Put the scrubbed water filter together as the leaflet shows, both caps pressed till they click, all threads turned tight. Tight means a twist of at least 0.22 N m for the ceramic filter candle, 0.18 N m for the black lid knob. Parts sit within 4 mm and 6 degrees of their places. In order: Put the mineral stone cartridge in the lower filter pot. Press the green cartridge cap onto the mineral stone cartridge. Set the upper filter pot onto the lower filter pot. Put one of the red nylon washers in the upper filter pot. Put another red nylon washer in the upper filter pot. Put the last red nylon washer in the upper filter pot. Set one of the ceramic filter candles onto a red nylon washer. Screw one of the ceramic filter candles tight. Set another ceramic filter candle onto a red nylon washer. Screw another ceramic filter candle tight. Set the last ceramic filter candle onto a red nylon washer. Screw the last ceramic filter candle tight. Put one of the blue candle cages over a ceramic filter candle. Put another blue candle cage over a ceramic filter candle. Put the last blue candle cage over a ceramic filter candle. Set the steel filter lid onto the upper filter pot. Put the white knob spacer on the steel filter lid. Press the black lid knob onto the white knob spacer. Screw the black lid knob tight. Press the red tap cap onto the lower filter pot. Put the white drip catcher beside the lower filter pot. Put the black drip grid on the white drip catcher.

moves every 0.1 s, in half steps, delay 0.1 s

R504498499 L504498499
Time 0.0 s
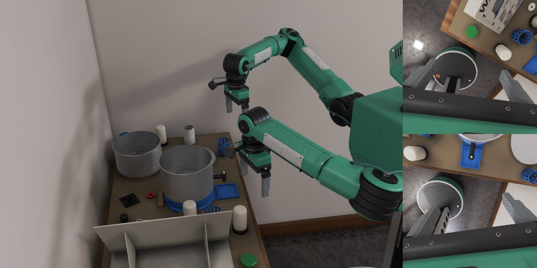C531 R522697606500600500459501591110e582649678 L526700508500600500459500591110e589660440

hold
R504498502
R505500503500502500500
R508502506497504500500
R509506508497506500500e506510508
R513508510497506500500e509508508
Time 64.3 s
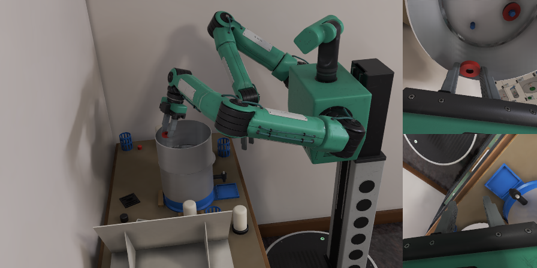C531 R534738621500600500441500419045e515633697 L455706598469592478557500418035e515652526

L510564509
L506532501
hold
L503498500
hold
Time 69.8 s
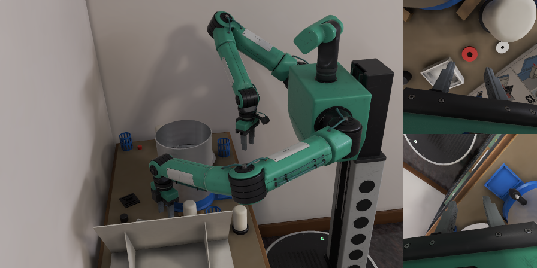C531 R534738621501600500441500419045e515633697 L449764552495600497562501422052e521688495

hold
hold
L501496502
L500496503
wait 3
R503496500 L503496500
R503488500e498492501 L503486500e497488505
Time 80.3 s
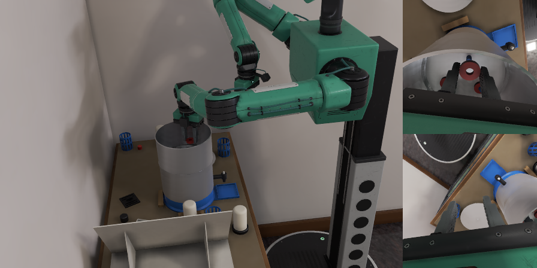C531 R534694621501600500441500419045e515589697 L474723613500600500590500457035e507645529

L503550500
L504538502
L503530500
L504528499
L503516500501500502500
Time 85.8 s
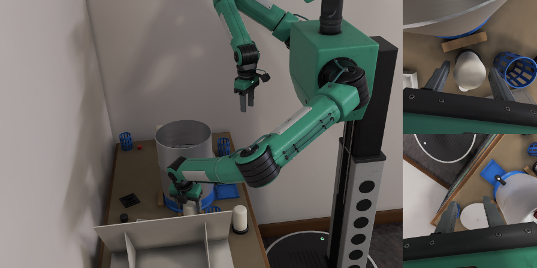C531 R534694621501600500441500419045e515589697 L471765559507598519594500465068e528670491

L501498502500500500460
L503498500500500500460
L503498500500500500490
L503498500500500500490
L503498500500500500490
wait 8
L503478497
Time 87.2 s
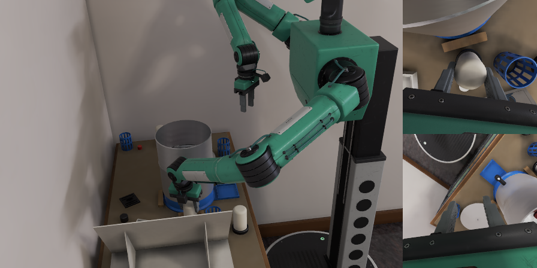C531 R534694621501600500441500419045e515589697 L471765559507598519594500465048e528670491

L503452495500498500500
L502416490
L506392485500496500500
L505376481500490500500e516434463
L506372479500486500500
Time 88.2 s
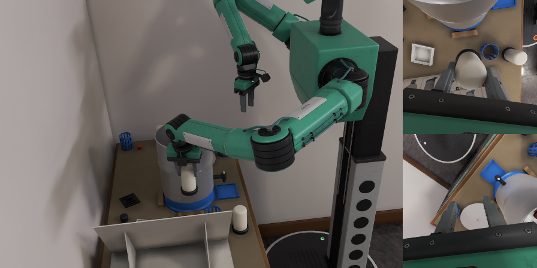C531 R534694621501600500441500419045e515589697 L474713553503598520598501481048e537643476

L519376529502482499500e501444502
L518380547500482500500e488442517
L517392564500484500500
L512414589500486500500
L506442607500486500500
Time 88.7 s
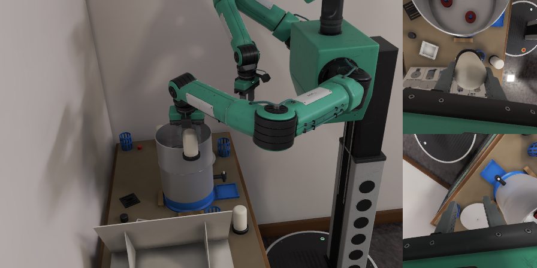C531 R534694621501600500441500419045e515589697 L478682564500598521600500497048e534629481

L499482615500486500500
L494512609500486500500
L495530579501490502500
L497532544501494502500
L503522516
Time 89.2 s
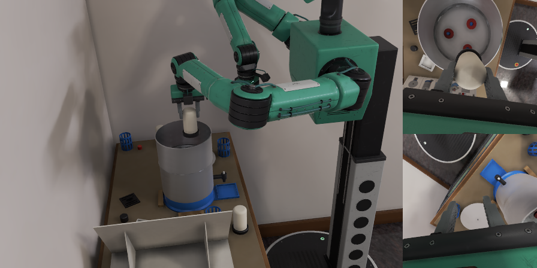C531 R533694621501600500441500419045e515589697 L477682590498598520600500508048e522628497

hold
hold
hold
L501516502
L501540502
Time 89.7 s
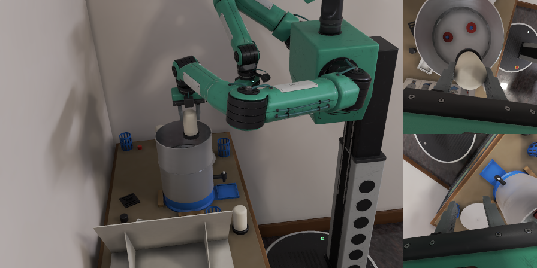C531 R534694621500600500441500419045e515589697 L477685591498598521600501508048e521629497

L500564500e494528502
L502580499e493538504
L503588500e493544504
L504586502e492544506
L503568500
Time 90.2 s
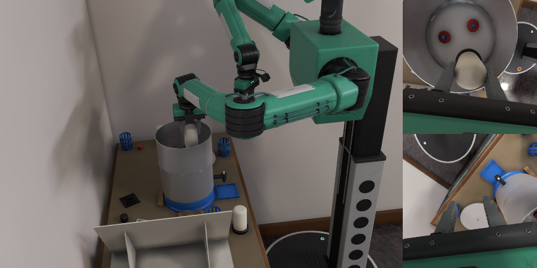C531 R534694621501600500441500419045e515589697 L476705591498598521600500508048e520639498

L501546502
L503532500
L503524500
L503512500
hold
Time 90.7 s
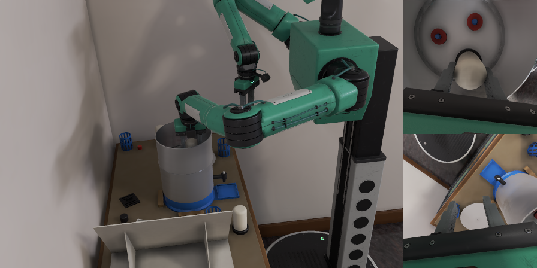C531 R534694621500600500441500419045e515589697 L476716591498598521600500508048e519643498

hold
L503506500500536500500
L503506500500574500500
L503506500500598500500
L504506499501606502500
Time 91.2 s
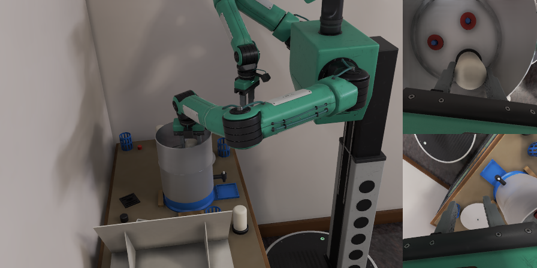C531 R534694621500600500441500419045e515589697 L476716591505598520597500474048e518645501

L504506499501610502500
L503506500500610500500
L503506500502612499500
L502506499502612499500e482500541
L502506499502610499500
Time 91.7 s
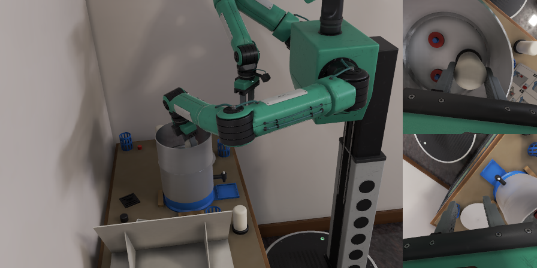C531 R534694621500600500441500419045e515589697 L476716591520598506529500404048e513647510

L502506499502608499500
L502502499502602499500
L502498499502588499500
L502498499502556499500
hold
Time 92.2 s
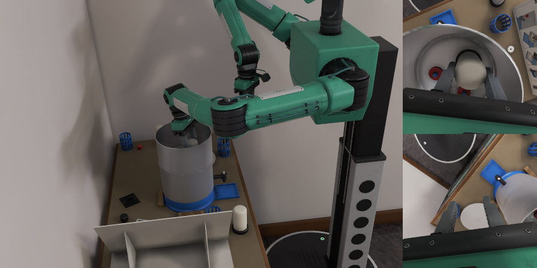C531 R534694621501600500441500419045e515590697 L476716590517598488445500417048e511645516

hold
hold
L503498500502500499512
hold
hold
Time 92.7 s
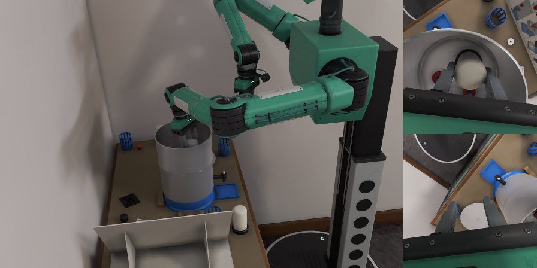C531 R534694621501600500441500419045e515589697 L476716590517598488441500419060e511645516

hold
L503498500501480502500
L504498502504444507500
L504498502504414515500
L504498502503396519500
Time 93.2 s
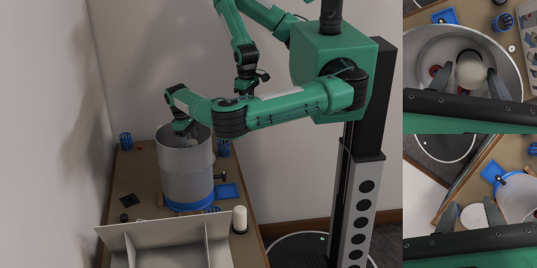C531 R534694621501600500441500419045e515589697 L476716591516599494465500406060e512646514

L502498499499388521500e513490471
L502496499495388519500
L500496500494388515500
L501500502495386507500
L502500499497384503500
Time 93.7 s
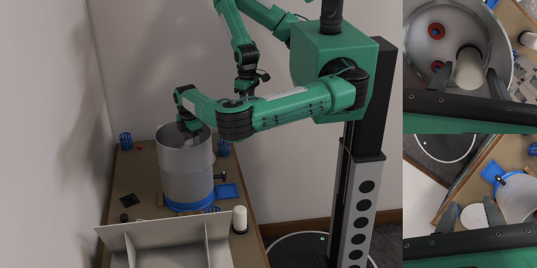C531 R534694621500600500441500419045e515589697 L476716591501600500570500428060e514644507

L502498499498384501500e498498504
L503498500500390500500
L503498500500398500500
L503498500500424500500
L503498500500464500500
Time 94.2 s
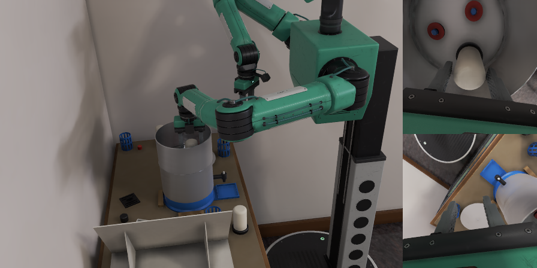C531 R534694621501600500441500419045e515589697 L476716590500600500599500513060e514643507

L503498500500490500460
L503498500500500500460
L503498500500502500460
L503498500500502500490
L503500500500522500490
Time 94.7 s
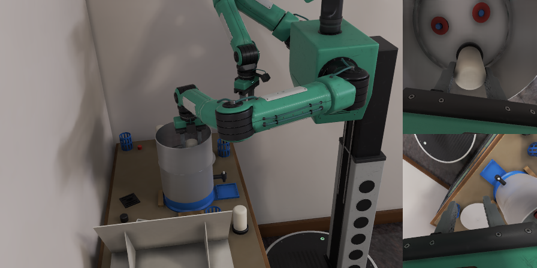C531 R534694621501600500441500419045e515589697 L476716590500600500599500517048e514644507

L503504500500558500490e498500504
L503506500500590500500
L503508500500608500500
L503508500500616500500
L503508500500618500500
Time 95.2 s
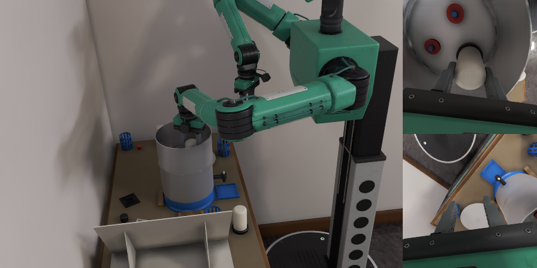C531 R534694621500600500441500419045e515589697 L476716590500600500587500451048e514643507

L503508500500618500500
L503508500500616500500e498504501
L503508500500618500500e500502503
L503508500500618500500e500504500
L502508499502618499500e500506500
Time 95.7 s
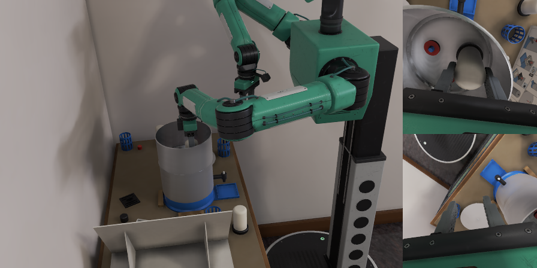C531 R534694621501600500441500419045e515589697 L476716590500600499497499400048e514643508

L502508499502618499500e500506500
L502508499502618499500e500508500
L502508499502618499500e500508500
L502508499502618499500e500506500
L502508499502618499500
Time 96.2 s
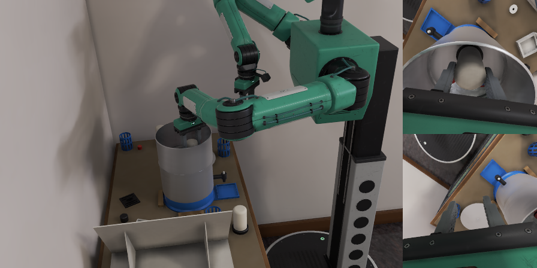C531 R534694621500600500441500419045e515589697 L476716590499600499406499465048e514643508

L502508499502618499500
L502508499502616499500
L502508499502618499500
L502508499502618499500
L502506499502618499500
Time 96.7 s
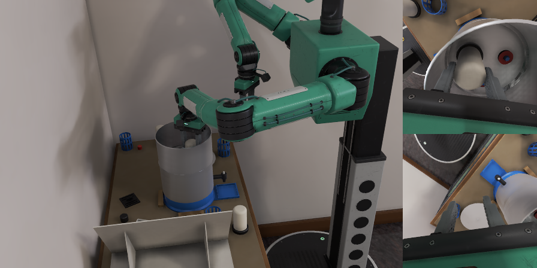C531 R534694621500600500441500419045e515589697 L476716590499600500425499566048e514644507

L502506499502616499500e497504503
L502506499502618499500
L502506499502618499500
L500506500502616499500
L500506500500616500500
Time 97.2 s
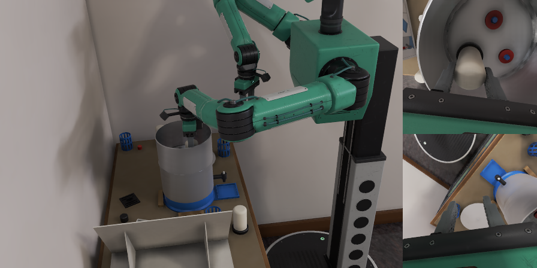C531 R534694621500600500441500419045e515589697 L476716590500600500523500597048e514644507

L500504500500614500500
L500500500500606500500e499496506
L502498499500578500500
L502498499500538500500
hold
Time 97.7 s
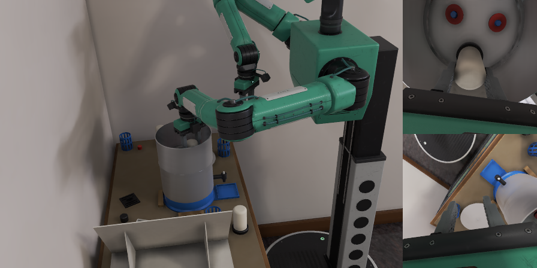C531 R534694621501600500441500419045e515589697 L476716590500600500584500555048e514643507

hold
L502498499500500500512
hold
hold
hold
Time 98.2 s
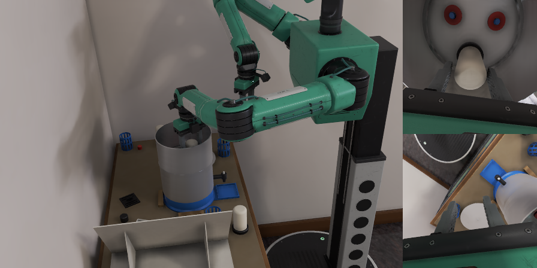C531 R534694621501600500441500419045e515589697 L476716590500600500584500554060e514643507

L503498503500492500500
L503498503500460500500
L503498500499424498500
L502498499499400498500
L503498500500388500500
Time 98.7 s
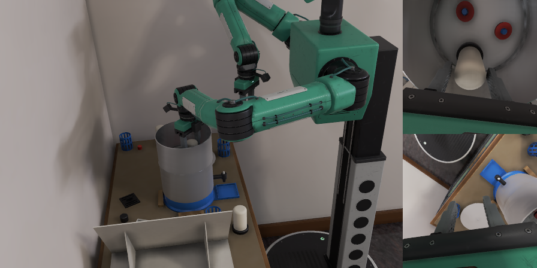C531 R534694621501600500441500419045e515589697 L476716590501600500550500587060e514644507

L503500500500384500500e500500500
L503500500500384500500
L503498500500384500500
L503498500500384500500
L502498499500382500500e498498504
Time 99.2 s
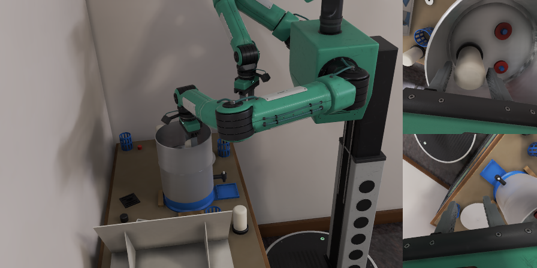C531 R534694621501600500441500419045e515589697 L476716590500600501447499585060e515644507

L502498499500382500500
L503498500500384500500
L503500500499384498500
L503498500499384498500e498498507
L503498500498382501500
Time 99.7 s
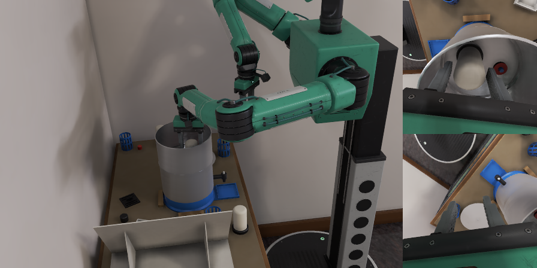C531 R534694621501600500441500419045e515589697 L476716590500600500400500494060e514643507

L503498500498382501500
L503498500500384500500
L503498500500384500500
L503498500500382500500e498496504
L503498500500382500500
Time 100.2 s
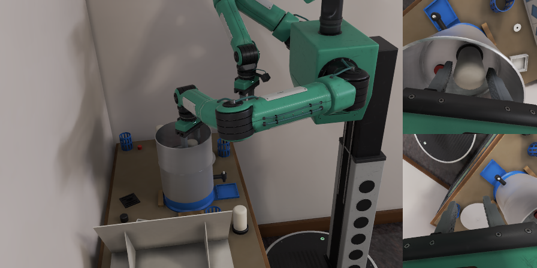C531 R534694621501600500441500419045e515589697 L476716590500600500459500409060e514643507

L501498502500384500500
L503500500499384498500
L503498500499384498500
L503498500498384501500e498498504
L502498499498382501500
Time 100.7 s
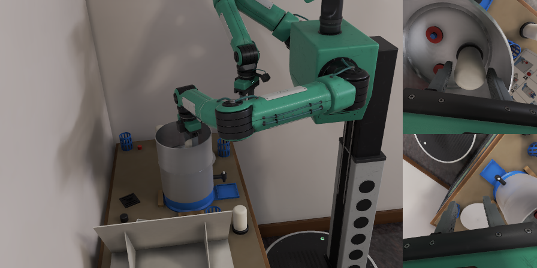C531 R534694621501600500441500419045e515589697 L476716590500600500561500421060e514643508

L503498500500382500500
L503498500499384498500e498500504
L503498500499392498500
L501498502500406500500
L503500500500444500500
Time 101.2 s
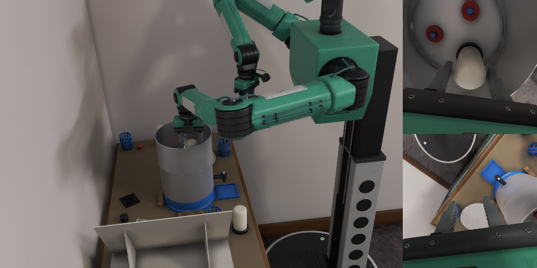C531 R534694621501600500441500419045e515589697 L476716590501600500600499502060e514642508

L502498499500480500460
L502498499500496500460
L503498500500500500460
L503498500500502500490
L503498500500508500490
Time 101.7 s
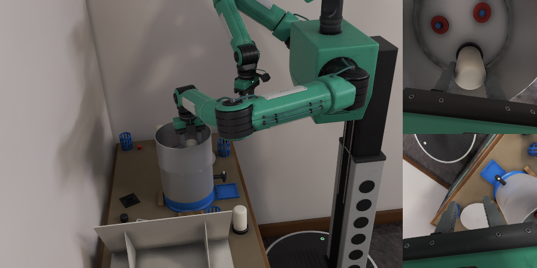C531 R534694621501600500441500419045e515589697 L476716590501600500598499518048e514642507

L503502500500540500490
L503506500500576500500e498504504
L503508500501600502500
L503508500501612502500
L503508500501618502500
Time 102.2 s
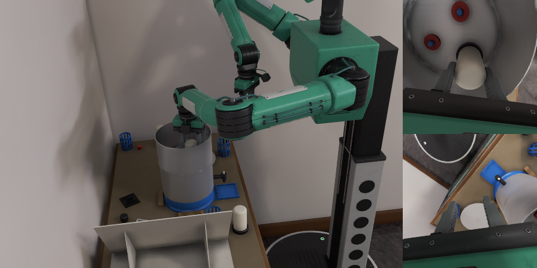C531 R534694621500600500441500419045e515589697 L476716590501600499588499452048e514643508

L503508500501620502500
L503508500503618500500e500502500
L503508500503618500500
L503508500503618500500
L503508500503618500500
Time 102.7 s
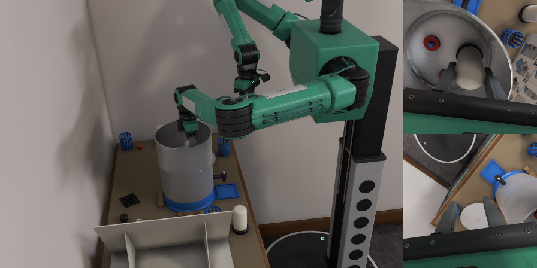C531 R534694621500600500441500419045e515589697 L476716590500600499498499400048e514642508

L503508500502618499500
L503508500502618499500
L503508500502618499500
L502506499502618499500
L502506499502618499500e502502499
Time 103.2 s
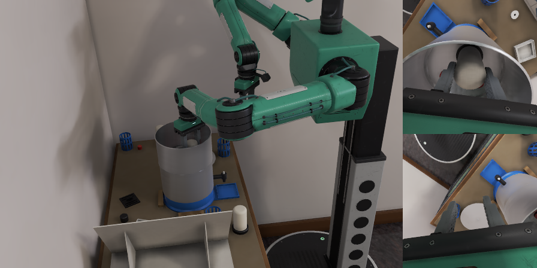C531 R534694621500600500441500419045e515589697 L476716590499600499411499454048e514643508

L502506499502618499500
L502506499502618499500
L502506499500618497500
L502506499500618497500
L502506499500618497500
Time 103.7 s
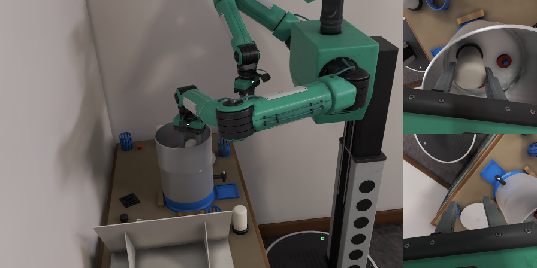C531 R534694621500600500441500419045e515589697 L476717590499600500418499557048e514643507

L502506499500618497500e498504504
L502506499499618498500
L502506499499618498500
L500506500499618498500
L500506500499618498500
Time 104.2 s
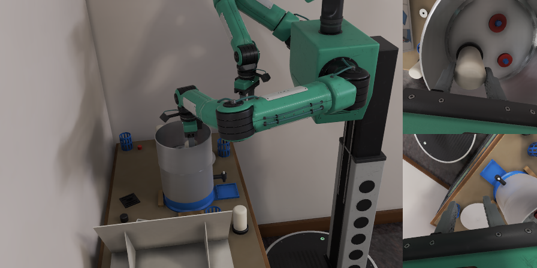C531 R534694621500600500441500419045e515589697 L476717590499600501501499600048e514643507

L500506500500616500500
L500502500500610500500e498498507
L500498500500596500500
L500498500500558500500
hold
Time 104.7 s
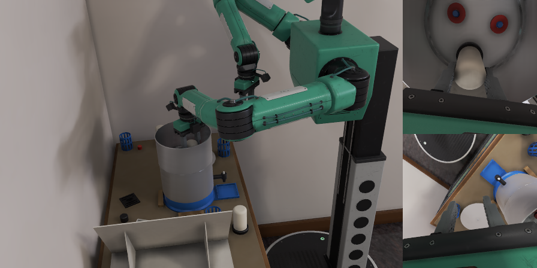C531 R534694621501600500441500419045e515589697 L476717590500600500583500555048e514643507

L503498500500504500500
hold
L503498500500500500512
hold
hold
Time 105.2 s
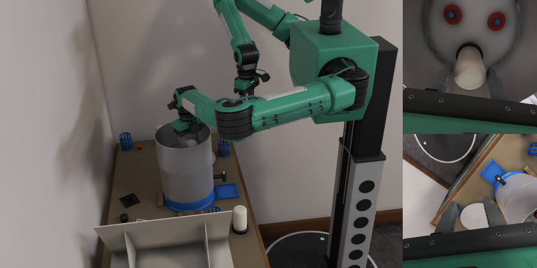C531 R534694621501600500441500419045e515589697 L476717590500600500584500554060e514643507

hold
L503498500500494500500
L503498500500462500500
L503498500500426500500
L502498499500404500500
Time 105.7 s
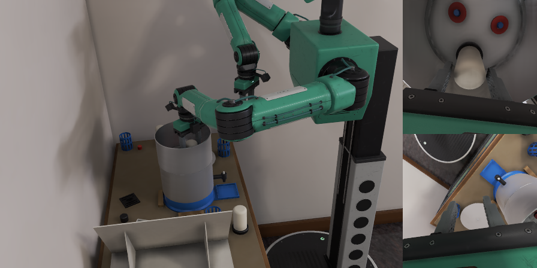C531 R534694621501600500441500419045e515589697 L476717590500600500566499575060e514643507

L502498499500394500500
L503498500500388500500e498498504
L503500500499386498500
L501498502499386498500
L503498500500388500500
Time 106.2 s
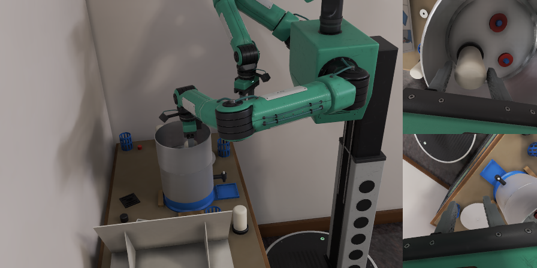C531 R534694621501600500441500419045e515589697 L476717590500600500471500596060e514643507

L503498500498388501500e498498504
L503498500500388500500
L503498500500386500500
L502500499500386500500e498500504
L503498500500388500500
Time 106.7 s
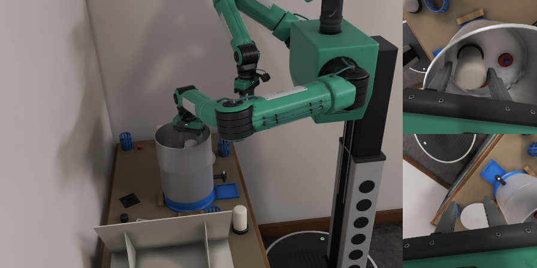C531 R534694621501600500441500419045e515589697 L476717590500600500403500523060e514643507

L503498500500388500500
L503498500497388500500
L502498499497388500500e498498504
L503498500500386500500
L503498500500386500500
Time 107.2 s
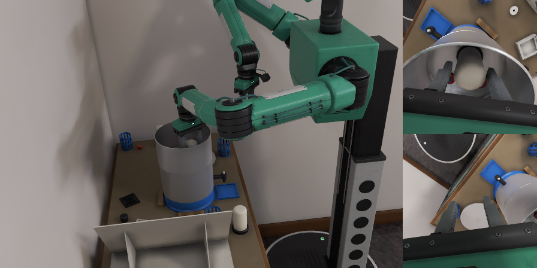C531 R534694621501600500441500419045e515589697 L476717590500600499424500435060e514642508

Re500504503 L503498500500388500500e498498504
L503498500498388501500
L503498500498388501500
L503500500500388500500
L503500500500386500500e498502504
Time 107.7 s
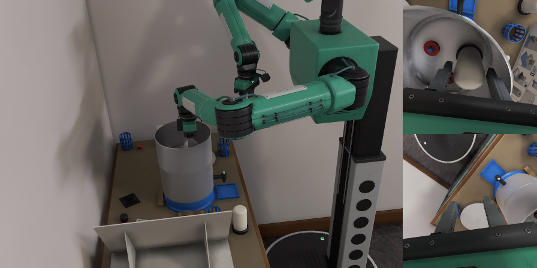C531 R534694621501600500441500419045e515589697 L476717590500600500528500404060e514642508

L502498499499386498500
L503498500499388498500
L503498500500390500500e498498504
L503498500498396501500
L503498500500410500500
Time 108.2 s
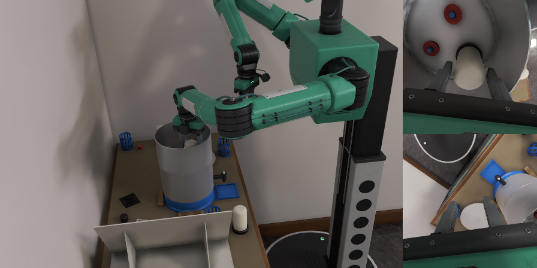C531 R534694621501600500441500419045e515589697 L476716590500600500596500473060e514641508

L503498500500446500500
L502498499500480500460
L501498502500496500460
L503498500500500500460
L503500500500500500490
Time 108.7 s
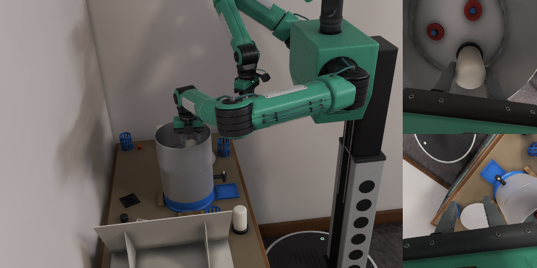C531 R534694621501600500441500419045e515589697 L476716590500600500600500498048e514641508

L503500500500506500490
L503506500500540500490
L503510500500578500500
L503512500500602500500
L503512500500612500500e498506504
L503512500500618500500e498506504
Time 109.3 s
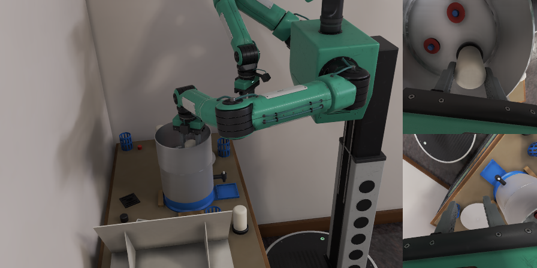C531 R534694621500600500441500419045e515589697 L476717590500600500582500443048e514642508

L503512500500618500500e498508504
L504512499500620500500e500506500
L504512499500620500500
L504512499502618499500
L504512499502618499500
